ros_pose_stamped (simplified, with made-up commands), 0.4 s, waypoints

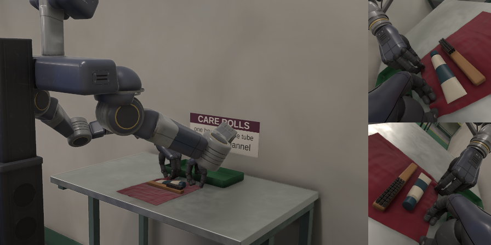R 591 -81 15, 0 0 -100, 4 100 0, 26, tips 15 26 124, 24 67 126, 6 67 125, -10 40 66, -22 39 60. L 591 61 14, 0 -1 -100, -2 100 -1, 15, tips 16 -35 123, 23 -65 125, 6 -65 124, -10 -41 63, -22 -40 57. Base. Camera -655 -1017 521, 77 62 -17, 63 -78 2
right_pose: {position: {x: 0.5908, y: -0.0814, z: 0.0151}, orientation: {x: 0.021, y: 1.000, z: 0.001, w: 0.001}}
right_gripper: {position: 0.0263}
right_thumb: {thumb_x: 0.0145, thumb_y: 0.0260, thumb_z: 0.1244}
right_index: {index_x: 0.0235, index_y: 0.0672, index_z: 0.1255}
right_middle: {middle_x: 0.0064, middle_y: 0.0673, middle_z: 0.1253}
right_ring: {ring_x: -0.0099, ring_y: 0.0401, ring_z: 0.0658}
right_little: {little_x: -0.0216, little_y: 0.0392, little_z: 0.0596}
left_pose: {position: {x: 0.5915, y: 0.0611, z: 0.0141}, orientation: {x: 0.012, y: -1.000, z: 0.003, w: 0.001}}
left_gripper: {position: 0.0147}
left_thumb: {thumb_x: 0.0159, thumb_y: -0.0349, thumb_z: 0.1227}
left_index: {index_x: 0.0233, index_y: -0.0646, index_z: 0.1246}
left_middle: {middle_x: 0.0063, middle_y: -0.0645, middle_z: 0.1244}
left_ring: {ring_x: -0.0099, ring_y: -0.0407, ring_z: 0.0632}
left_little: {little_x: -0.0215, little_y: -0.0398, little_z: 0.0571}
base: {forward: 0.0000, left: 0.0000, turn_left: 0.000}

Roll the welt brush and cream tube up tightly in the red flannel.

right_pose: {position: {x: 0.5909, y: -0.0820, z: 0.0124}, orientation: {x: 0.021, y: 1.000, z: 0.001, w: 0.000}}
right_gripper: {position: 0.0219}
right_thumb: {thumb_x: 0.0152, thumb_y: 0.0295, thumb_z: 0.1243}
right_index: {index_x: 0.0236, index_y: 0.0638, index_z: 0.1255}
right_middle: {middle_x: 0.0064, middle_y: 0.0639, middle_z: 0.1253}
right_ring: {ring_x: -0.0102, ring_y: 0.0402, ring_z: 0.0664}
right_little: {little_x: -0.0211, little_y: 0.0393, little_z: 0.0598}
left_pose: {position: {x: 0.5920, y: 0.0621, z: 0.0106}, orientation: {x: 0.012, y: -1.000, z: 0.000, w: 0.002}}
left_gripper: {position: 0.0137}
left_thumb: {thumb_x: 0.0158, thumb_y: -0.0343, thumb_z: 0.1231}
left_index: {index_x: 0.0232, index_y: -0.0627, index_z: 0.1244}
left_middle: {middle_x: 0.0062, middle_y: -0.0627, middle_z: 0.1241}
left_ring: {ring_x: -0.0099, ring_y: -0.0410, ring_z: 0.0594}
left_little: {little_x: -0.0215, little_y: -0.0409, little_z: 0.0544}
base: {forward: -0.0002, left: 0.0000, turn_left: 0.000}
